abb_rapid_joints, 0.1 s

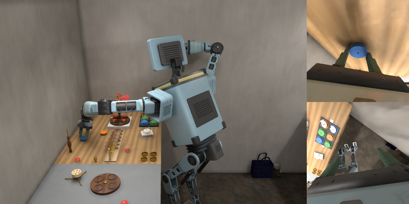R joints 25 137 36 117 144 -89 44, 341 -265 1187, 0 0 -100, 0 -100 0, 110. L joints 125 60 -120 72 82 -78 -60, 527 583 827, -10 35 -93, -96 -27 0, 51. Torso joints 390. Base. Camera -1080 1307 1779, 69 -62 -38, -68 -74 -3
T_ROB_R: MoveAbsJ [24.5,137.3,36.1,116.5,144.4,-89.1,43.7], vmax, fine, tool0;
T_ROB_R: g_MoveTo 110.0;
T_ROB_L: MoveAbsJ [125.0,59.5,-120.3,71.6,82.0,-78.1,-59.9], vmax, fine, tool0;
T_ROB_L: g_MoveTo 51.5;
Set_torso [390.2];
Set_base [0.0,0.0,0.0];

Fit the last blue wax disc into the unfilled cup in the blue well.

T_ROB_R: MoveAbsJ [24.6,137.2,36.1,116.6,144.4,-89.1,43.7], vmax, fine, tool0;
T_ROB_L: MoveAbsJ [125.8,59.9,-120.0,72.1,81.9,-79.1,-60.1], vmax, fine, tool0;
T_ROB_L: g_MoveTo 48.9;
Set_base [-0.2,-0.1,0.0];
